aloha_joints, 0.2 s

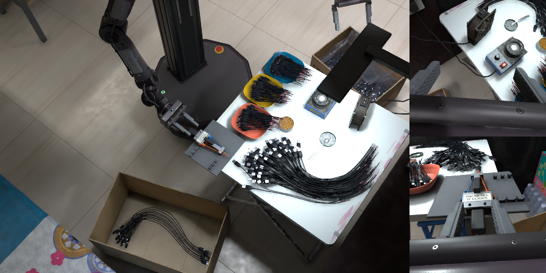R joints -17 27 -41 49 44 40 -130, 336 -307 41, 95 19 -24, 20 -98 1, 40. L joints -7 44 11 96 -58 -16 -140, 522 357 282, 60 -34 -72, -49 -87 0, 110. Torso joints 745. Base. Camera 1133 -769 1794, -38 24 -89, 65 75 -7
[-0.118, 0.767, 0.197, 1.674, -1.011, -0.285, -2.435, 1.00, -0.293, 0.469, -0.718, 0.860, 0.764, 0.699, -2.270, 0.36, 0.745, 0.000, 0.000, 0.000]

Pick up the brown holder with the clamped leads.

[-0.118, 0.767, 0.197, 1.674, -1.011, -0.285, -2.436, 1.00, -0.219, 0.354, -0.651, 0.655, 0.771, 0.858, -2.259, 0.36, 0.745, 0.000, 0.000, 0.000]
